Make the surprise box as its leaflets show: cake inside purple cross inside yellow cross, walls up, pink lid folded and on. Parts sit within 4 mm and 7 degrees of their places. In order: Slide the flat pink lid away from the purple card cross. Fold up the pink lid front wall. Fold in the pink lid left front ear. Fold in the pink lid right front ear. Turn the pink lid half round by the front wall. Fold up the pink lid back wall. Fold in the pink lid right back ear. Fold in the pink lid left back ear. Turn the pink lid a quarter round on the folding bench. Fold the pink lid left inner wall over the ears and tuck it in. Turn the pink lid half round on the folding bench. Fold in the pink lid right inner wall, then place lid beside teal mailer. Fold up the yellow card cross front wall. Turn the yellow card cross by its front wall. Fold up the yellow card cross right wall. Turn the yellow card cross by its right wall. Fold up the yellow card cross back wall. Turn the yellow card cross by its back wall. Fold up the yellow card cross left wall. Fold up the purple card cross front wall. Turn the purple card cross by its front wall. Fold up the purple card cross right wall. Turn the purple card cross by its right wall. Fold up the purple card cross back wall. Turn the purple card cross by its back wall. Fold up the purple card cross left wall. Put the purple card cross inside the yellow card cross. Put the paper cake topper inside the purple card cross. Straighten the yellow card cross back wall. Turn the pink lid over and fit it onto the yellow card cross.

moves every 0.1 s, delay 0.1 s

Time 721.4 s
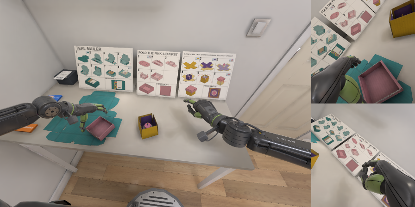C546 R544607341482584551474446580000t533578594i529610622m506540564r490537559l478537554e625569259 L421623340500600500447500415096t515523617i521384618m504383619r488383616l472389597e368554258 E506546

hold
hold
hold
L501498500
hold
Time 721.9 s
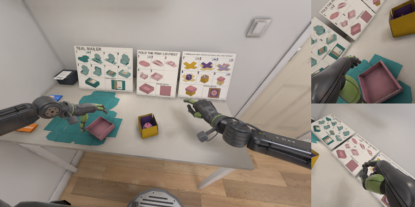C546 R544607341482584551473446580000t533578594i529610622m506540564r490537559l478537554e625569259 L420623339500600500447500415096t515523617i521384618m504383619r488383616l472389597e368554258 E506546

L501498499
hold
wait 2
Rt500497504i499502499m500500501
Rt500478521i497508496m500502517r500500505l500499502
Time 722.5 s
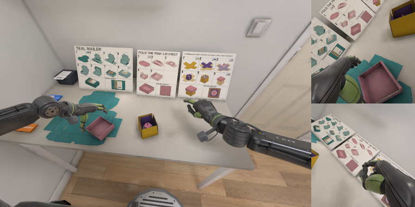C546 R544607341482584551474446580000t533578594i529610622m506540564r490537559l478537554e625569259 L421623340500600500447500415096t515523617i521384618m504383619r488383616l472389597e368554258 E506546

Rt494437533i495514491m499523543r499508535l501498517
Rt486405516i493512490m498565548r496545556l497520546
Rt484412495i495512490m499584527r497584542l493565543
Rt488443482i497508493m499567502r498584511l491587511
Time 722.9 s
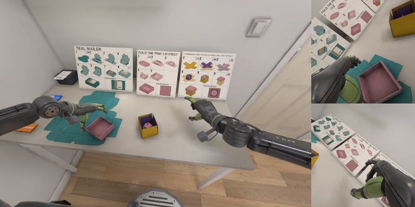C546 R544607341482584551474446580082t524504626i523623613m504579615r488558608l477542589e625569259 L421623340500600500447500415096t515523617i521384618m504383619r488383616l472389597e368554258 E506546

Rt494474484r501552490l493564488
Rt499490492m500511495r501519491l499528483
Rm500504498r501506496l500508492
Rr500503498l501505494
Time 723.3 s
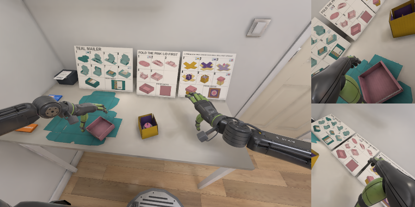C546 R543607341482584551473446580096t516464608i521629607m504629609r487629606l469621588e625569259 L421623340500600500447500415096t515523617i521384618m504383619r488383616l472388597e368554258 E506546

hold
Rt499501499i500499501m500498501r500500501l500501499 Lt500499500i500499500m500502501r500502501l499500500
Rt499508507i500488510m500488510r500488510l502491510 L500508500t500497501m500501500r500503502
Rt499509508i500498502m500499501r500493506l502496505 L498522500t500494503i500502501m500502501
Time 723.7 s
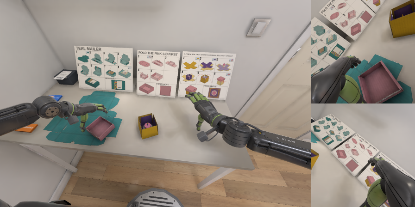C546 R544607341482584551474446580096t516464607i521629608m504629609r488630605l470624584e625569259 L421623340500600500447500415096t516522617i521383618m504384619r488384616l472389598e368554258 E506546

Rt499505503i500498501m500499500r500494505l501496505 L498530500t500499500i500501500l500499499
Rt500502501i500495504m500495504r500496503l501496503 L499531499t500496501i500503501r500503501l500501501
Ri500495504m500495504 L500522499t500498501i500503502m500504503r500505503l500503502
Rt500501501i500494504m500495504 Li500502502m500504503r500505503
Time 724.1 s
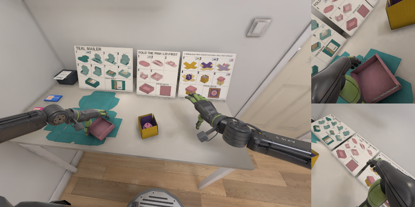C546 R544607341482584551474446580096t515471613i521622614m504623615r488621613l472616593e625569259 L420636340500600500447500415096t515518619i521386618m504385620r488387618l472392600e369556261 E506546

Rt500502501i500497502m500497502 Li500502502m500505503
Rt500503501 Lt500498502i500504503m500504502
Rt500503502i500501500m500499500 Lt500498502i500505503
Rt500503501i500497501m500498501 Lt500498501i500502501
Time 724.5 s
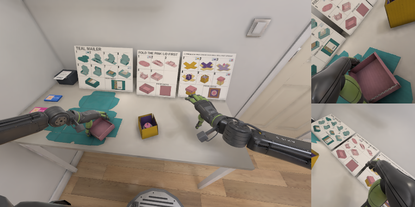C546 R543607341482584551474446580096t515474615i521618617m504619618r488619614l472615594e625569259 L420637340500600500447500415096t515516621i521389622m504391624r488391621l472394601e369557262 E506546

Rt500501501i500499500m500499500l500499502 Lt500492502i500504501m500503501r500505501l500504503
Lt500489503i500505502m500504501
Rl500500501 Li500505502
Ri500501500l500501499 L501498499t500493502i500506502m500504501r500502500
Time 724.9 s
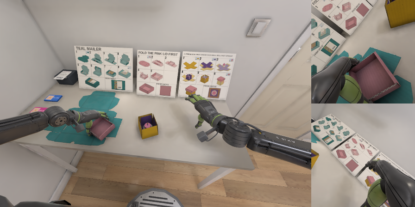C546 R544607341482584551474446580096t515476616i521617617m504618618r488619614l472614595e625569259 L420637340500600500447500415096t515511622i521391622m504394625r488395622l472397603e369557262 E506546

Lt500492502i500508503m500504501r500502500l500502501
L500498499t500493502r500502500
hold
Lm500501500
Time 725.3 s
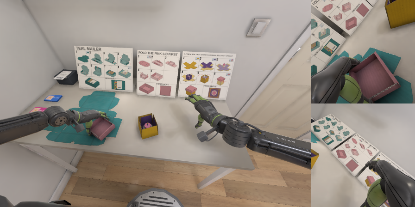C546 R544607341482584551474446580096t515476616i521618617m504618618r488619614l472614595e625569259 L420636340500600500447500415096t515511623i521391623m504397626r488397621l472399604e369557262 E506546

R499494498495504505500
R497486498488509512500
R496481498483512517500 L501490499
R496481498481514518500 L500476499
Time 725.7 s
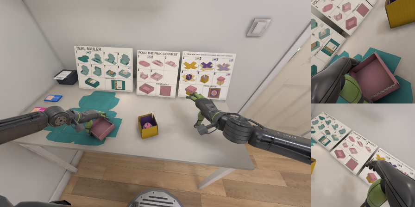C546 R542603340476587543487453587096t515476616i521618617m504618618r488619614l472614595e625568260 L420636340500600500447500415096t515512623i521391623m504397626r488397621l472399604e369557262 E506546

R496482498481514518500 L500462499
R497482498481513518500 L501452499
R497482498481513518500e498486509 L512454500502504495500
R497482497481514518500e497488509 L528464502505509486500
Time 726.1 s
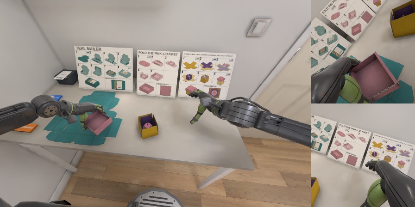C546 R540596339458587525515480597096t515476616i521618617m504618618r488619614l472614595e623564265 L420619340501600501447501415096t515512623i521391623m504397626r488397621l472399604e368554258 E506546

R496482497481514518500e497491508 L538471503507512480500
R496483498481513518500 L540473503507513479500
R496482498482513518500 L541473503507514479500
R497483497481514518500 L542474503508514479500
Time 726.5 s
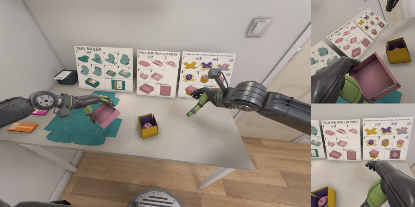C546 R537588338438578511536515592096t515476616i521618617m504618618r488619614l472614595e622560268 L437607341529595508436525428096t515512623i521391623m504397626r488397621l472399604e368553258 E506546

R497483496481514518500 L541475503508513479500
R496483496482513518500 L541474503508513479500
R496484496482513518500 L541474504507514479500
R496484496481513518500 L542474504507514479500t501492502i499507502r500502501
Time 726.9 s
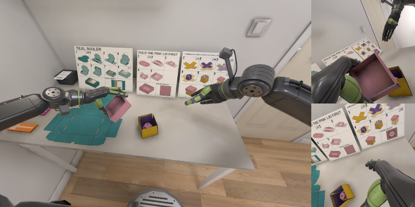C546 R534580337420560506544550574096t515476616i521618617m504618618r488619614l472614595e621558270 L456595343558581509435553446096t515512623i521391623m504397626r488397621l472399604e370557265 E506546

R496484496481513518500 L542475504508514479500
R496484495482514518500 L542475503508513479500
R495484495482514518500 L542475503507513478500
R495484495482513518500e501498499 L542475504508513478500e541555527
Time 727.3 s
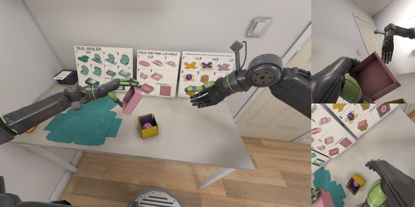C546 R532573335408538510538580547096t515476616i521618617m504618618r488619614l472614595e621558270 L475584345582558502446577466096t516511623i520392623m504397626r488397622l472399604e377571276 E506546

R495484495482513518500 L542475505508513479500e551553529
R495484495481514518500 L542476505507513480500e560548528
R494484494481513518500 L543475505507513479500e569542528
R494483494482513518500 L544475505508513479500e577533527
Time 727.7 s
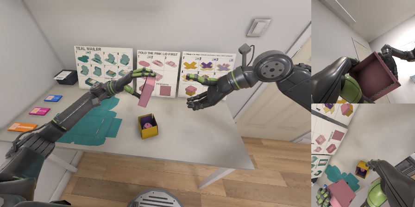C546 R529565334404516522520597515096t515476616i521618617m504618618r488619614l472614595e621558269 L494573347595530489468594484096t516511623i520392623m504397626r488397622l472399604e398593288 E506546

R495487495487510513500 L544475505508514479500e584521526
R498493497494504506500 L544475505508514480500e587506524
L533481502506510485500e566497516
L516491499502504493500t499493501r500501500
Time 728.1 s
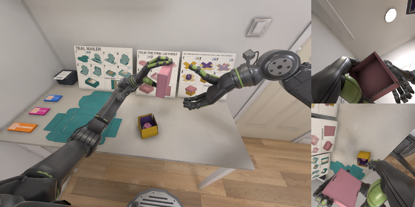C546 R527560333405505531505600498096t515476616i521618617m504618618r488619614l472614595e621558268 L512561349596503471497600499096t516511623i520392623m504397626r488397622l472399604e433602299 E506546

hold
hold
R497499498 Lt498496501m500503501r500503501
hold
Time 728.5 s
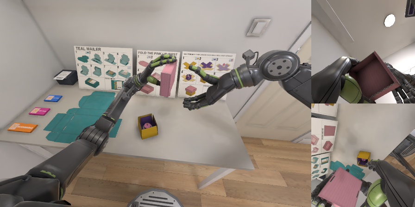C546 R527561333405505531505600498096t515476616i521618617m504618618r488619614l472614595e622558268 L514560349595500470500600500096t516508623i520391623m504396625r488397622l472399604e440602300 E506546

hold
hold
Lm500502500r500501500
R499499499 L498499498
hold
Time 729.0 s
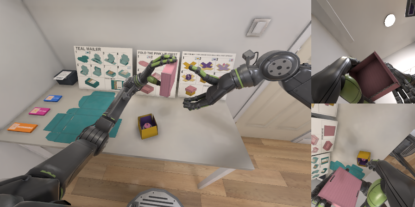C546 R527561333405505531505600498096t515476616i521618617m504618618r488619614l472614595e621558268 L514561349595500470500600500096t515511623i520392623m504397626r488397622l472399604e440602300 E506546

hold
R481497507501500501500
R464496515
R460497515
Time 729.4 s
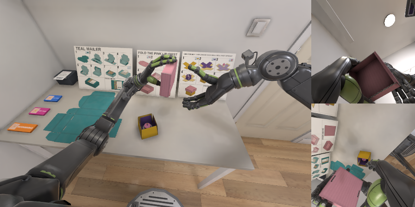C546 R525560334405504531504600499096t515476616i521618617m504618618r488619614l472614595e620559271 L514561349595500470500600500096t515511623i520392623m504397626r488397622l472399604e440602300 E506546

R466498511
R481498505501501500500
R494499500
hold
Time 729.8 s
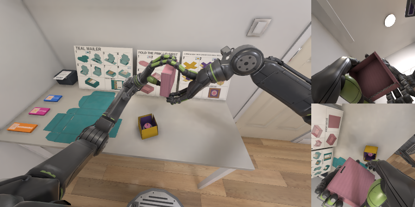C546 R511560339405504531504600499096t515476616i521618617m504618618r488619614l472614595e612558281 L514561348595500470500600500096t515511623i520392623m504397626r488397622l472399604e440602300 E506546

Rt500502502i500493505m500495504r500494504l500494504
R500499499t500512507i500487507m500489507r500488507l500489508
Ri500485507m500489506r500488506l500487509
Ri500485504m500488504r500488504l500491505
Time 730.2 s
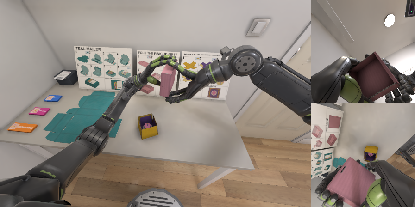C546 R511560339405504531504600499096t515479619i521612621m504613621r488614618l473607601e611558282 L514561349595500470500600500096t515511623i520392623m504397626r488397622l472399604e440602300 E506546

Rt500503501i500493501m500489501r500489501l500497502
Ri500498501m500498501l500498501
Rt500511504i500495502m500500501r500495500 Lt500494501r500503501
Rt500513504i500494502r500499500
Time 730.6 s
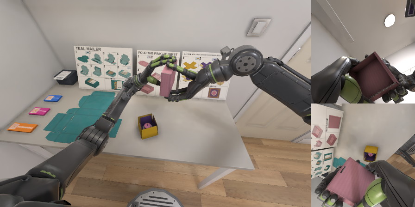C546 R511560339405504531504600499096t515484622i521602624m504601625r488600621l472599605e612558282 L514561349595500470500600500096t515511623i520392623m504397626r488397622l472399604e440602300 E506546

Ri500492502m500499500r500498501
hold
Rt500510503
Rt500509503i500494502r500499500
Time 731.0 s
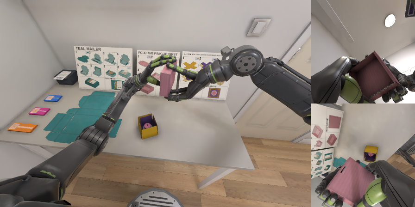C546 R511560339405504531504600500096t515486622i521603625m504602626r488601622l473596606e612558281 L514561349595500469500600500096t515509623i520391622m504396626r488397622l472399604e440602300 E506546

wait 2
Lt500498500i500503501m500501500r500501500
Lt501500500i500500501m499500500r500499500
Lt500503500i500498499m500498500r500498500l500498499
Lt500503500i500496497m500495498r500496499l500495497
Lt500508497i500487491m500489494r500490495l500490494
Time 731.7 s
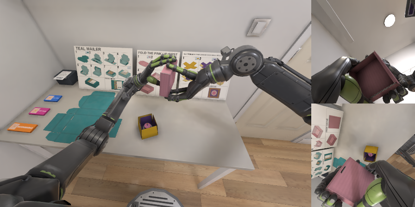C546 R511560339405504531504600499096t514486622i521604625m504602626r488601621l473596606e612558281 L514561349595500469500600500096t515514622i520389622m503395626r488395622l472398604e440602300 E506546

Lt501514491i500486489m500488493r500490495l500486490
Lt501516490i501492495r500491495l500492494
Lt500508494i501502502r500494496l500496496
Lt500499500i501506505l500499499
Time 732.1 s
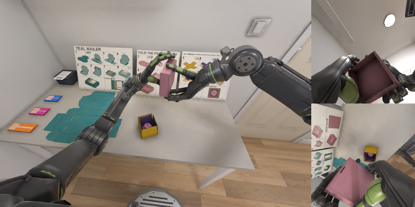C546 R511560339405504531504600499096t515486623i521604625m504602626r488601621l473596606e612558282 L514561348595500469500600500096t516529614i521377613m503383619r487384616l472386595e440602300 E506546

Lt500495503
hold
hold
L492500501
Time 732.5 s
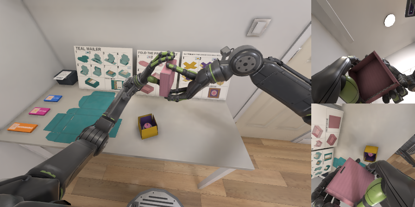C546 R511560339405504531504600499096t515486623i521604625m504602626r488601621l473596606e612558282 L514561348595500470500600500096t515525616i521382617m503382618r487382614l472385594e440602300 E506546

Rt501508502r500497501 L479502506
L464503511
L453501514e488493505
R497503499504495496500 L450504507500498507500e482499498
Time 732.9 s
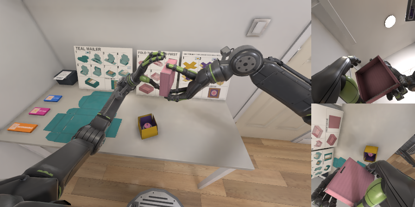C546 R511560339405504531504600499096t515487623i521603625m504602626r488601622l473596606e611558282 L503562352595500470500600500096t515524616i521383617m504382618r487382614l472385594e437601301 E506546

R494510500511486489500 L453513494499494519500
R492516500516480484500t499508502i499492501r500499500 L457519484499491527500
R490518500517478483500t499510503m500499500 L458521482499489530500
R490518500517478482500 L459521482498489530500
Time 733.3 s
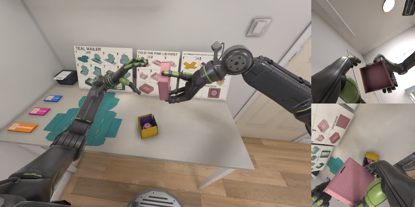C546 R509566339402517512519596519096t515488623i521602625m504602626r488601622l473596606e609558284 L483569350594528479470596497096t515524616i521382617m504382618r487382614l472385594e421602295 E506546

R491517500517478482500t500512503i500492502r500497501 L460521482498490530500
R492517501518478483500t500514503m500498500 L461521483498490530500
R492517500518478483500e485492512 L462521483499489530500e451471473
R491517499517478483500t500515503i500489502m500497500e484490512 L462522483499489530500e455467472
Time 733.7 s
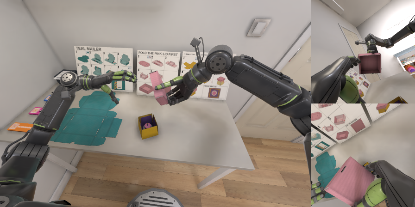C546 R505575339410543488531580551096t515489623i520602625m504602625r487601622l473596606e603557290 L465581344574567492433573486096t515524616i521383617m504382618r487382614l472385594e396596283 E506546

R490516498517478483500t499515504i500488503 L462522483498490530500
R490517498518478483500 L463522483498490530500
R490517498518478482500 L464523484499489531500
R490517498517478483500 L464523484499490530500
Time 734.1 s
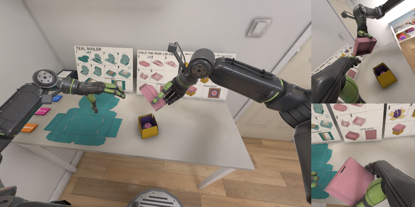C546 R502584338432569476527554579096t515487623i521603625m504601625r487601622l473596606e596554295 L447592337537593500411536472096t515524616i521383617m504382618r487382614l472385594e379581271 E506546

R490517498517478483500 L464524484498490530500
R490518497518479483500 L473518488499492523500
R490518496518479483500 L488507494500496511500
R489518496517478483500 L498500497
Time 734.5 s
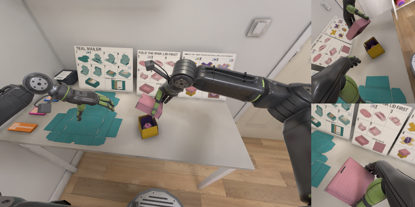C546 R498593338461590479509526596096t515487623i521603625m504601625r487601622l473596606e589552300 L432602332501600500409501459096t515524616i521383617m504382618r487382614l472385594e371568262 E506546

R489518496517478483500e481493508 L501499499
R491525495518478483500e482496507
R495535495518478483500e486505506
R499532496513483487500e490509504
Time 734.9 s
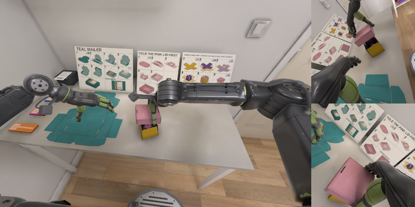C546 R495605337491600497479501598096t515487623i521603625m504601625r487601622l473596606e581550303 L432603332500600500409500459096t515524616i521383617m504382618r487382614l472385594e371568262 E506546

R500515498
hold
hold
R502499499500500500500
hold
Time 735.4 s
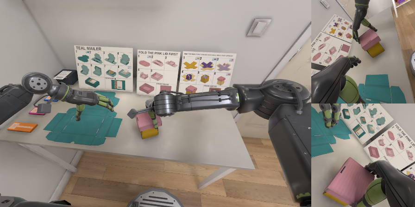C546 R495610337500600505469496595096t515487623i521603625m504601625r487601622l473596606e579551304 L432601332500600500409500459096t515524616i521383617m504382618r487382614l472385594e371568262 E506546

hold
hold
hold
R502498499 L502499498
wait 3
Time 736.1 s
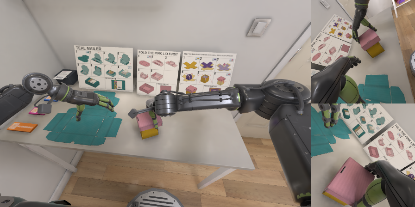C546 R495610337500600505469496595096t515487623i521603625m504601625r487601622l473596606e579551304 L432601332500600500409500459096t515524616i521383617m504382618r487382614l472385594e371568262 E506546

R498500502501500499500
R496502504502500499500
R497507502
R499511500
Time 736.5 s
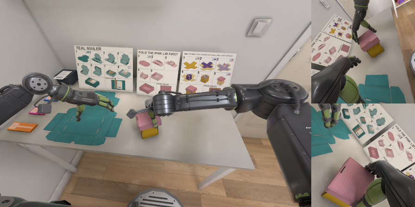C546 R494611339501600506468494595096t515487623i521603625m504601625r487601622l473596606e578552304 L432601332500600500409500459096t515524616i521383617m504382618r487382614l472385594e371568262 E506546

R501513499
R501513499t500516504i500489502m500497501r501497501
R501512498
R500509498
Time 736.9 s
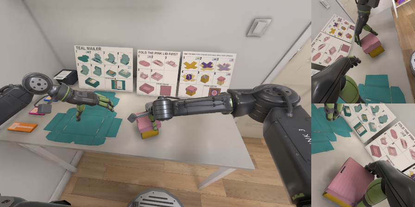C546 R494617339501600506469494595096t515487623i521602625m504602626r488601622l473596606e577555304 L432601332500600500409500459096t515524616i521383617m504382618r487382614l472385594e371568262 E506546

R500507499
R501506499
Rr500498500
Rt500512503i500492502
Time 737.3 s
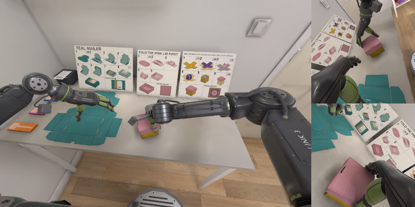C546 R494620339501600506468494595096t515487623i521602625m504602626r488601622l473596606e577558304 L433601332500600500409500459096t515524616i521383617m504382618r487382614l472385594e371568262 E506546

Rt500504501i500497501m500499500r500499500l500501500
R501500500t500499499i500501500m500501500r500501500
Rt500496499i500502500m500504500r500502500l500503499
Rt500495497i500503499m500506499r500506499l500504498
Rt499489494i500512494m500512495r500512495l500513492
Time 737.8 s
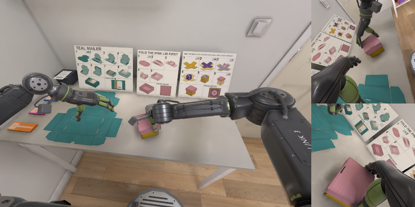C546 R494620339501600506469494595096t515486622i521605624m504603626r488603622l473598606e577558304 L433601332500600500409500459096t515524616i521383617m504382618r487382614l472385594e371568262 E506546

Rt500492495i500513493l500511493
Rt501497498i500514492m500507496r500507496
Rt503501500i500508495
Rt502502501i500503497l499504497
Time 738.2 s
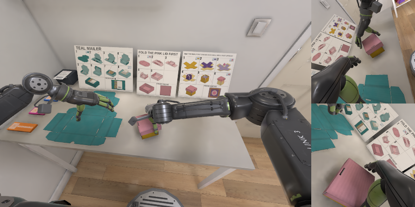C546 R494620339501600506469494595096t515477617i521614620m504614621r488614617l473607600e577558304 L433601332500600500409500459096t515524616i521383617m504382618r487382614l472385594e371568262 E506546

R501498499t500501500
R501495499t501500500r500501500
R501493499t499500500
R501494499l499504497
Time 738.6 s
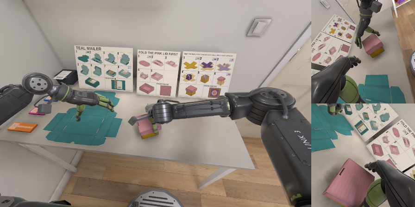C546 R494620339501600506469494595096t516479618i521614621m504615621r488615617l473608600e577558304 L433601332500600500409500459096t515524616i521383617m504382618r487382614l472385594e371568262 E506546

Re497494501
hold
Rl499503497
hold
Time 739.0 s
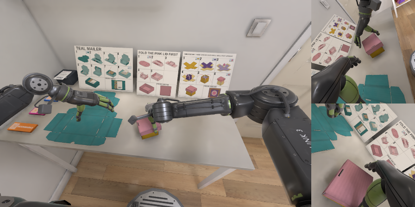C546 R494619339501600506469494595096t515479618i521614621m504615620r488616617l473610598e577556304 L432602332500600500409500459096t515524616i521383617m504382618r487382614l472385594e371568262 E506546

hold
R497499498
R494499497
R495499499
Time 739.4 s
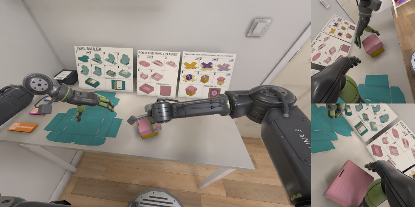C546 R493619338501600506468494595096t515479618i521614621m504615620r488616617l473610598e576556304 L432602332500600500409500459096t515524616i521383617m504382618r487382614l472385594e371568262 E506546

R498499501
R499499502
R500499502
R500499501
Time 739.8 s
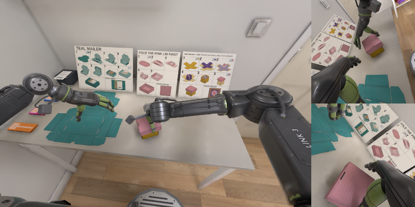C546 R491619339501600506469494595096t515479618i521614621m504615620r488616617l473610598e575557305 L432602332500600500409500459096t515524616i521383617m504382618r487382614l472385594e371568262 E506546

hold
R502499496
R503499493
R503499495
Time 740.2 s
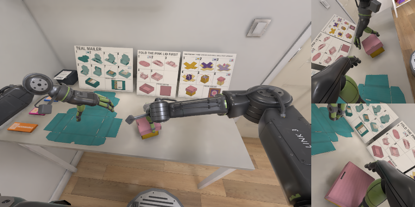C546 R492619339501600506469494595096t515479618i521614621m504615620r488616617l473610598e575557305 L433602332500600500409500459096t515524616i521383617m504382618r487382614l472385594e371568262 E506546

hold
hold
hold
R501483499
R502467498
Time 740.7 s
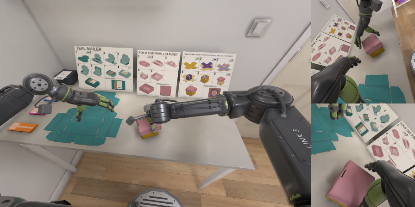C546 R492619338501600506469494595096t515479618i521614621m504615620r488616617l473610598e575557305 L433602332500600500409500459096t515524616i521383617m504382618r487382614l472385594e371568262 E506546

R510458498
R521458495e520472493
R533468487
R541482477 L501498499
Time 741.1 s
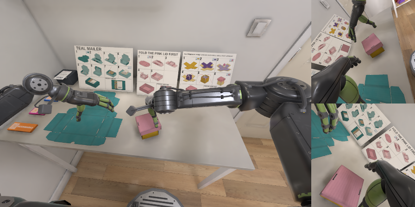C546 R496603337501600507468494595096t515479618i521614621m504615620r488616617l473610598e581547303 L433602332500600500409500459096t515524616i521383617m504382618r487382614l472385594e371568262 E506546

R544489472
R544490471
R544490471e540493471
R541491474e536492469
